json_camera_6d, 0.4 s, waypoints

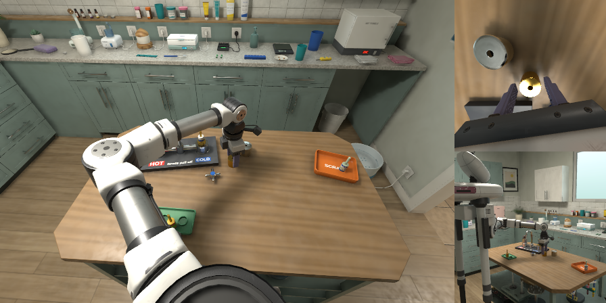R 22 27 777, 1 69 72, 33 68 -66, 55. Base. Head -4 46. Camera 1459, 0 -70 -72
{"arm": {"position": [0.022, 0.027, 0.777], "rotation": [0.944, -0.242, 0.225, 0.330, 0.679, -0.656], "gripper": 0.055}, "base": [0.000, 0.000, 0.000], "head": [-0.078, 0.798]}

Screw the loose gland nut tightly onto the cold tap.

{"arm": {"position": [0.021, 0.027, 0.778], "rotation": [0.944, -0.242, 0.224, 0.329, 0.679, -0.656], "gripper": 0.032}, "base": [0.000, 0.000, 0.000], "head": [-0.078, 0.798]}
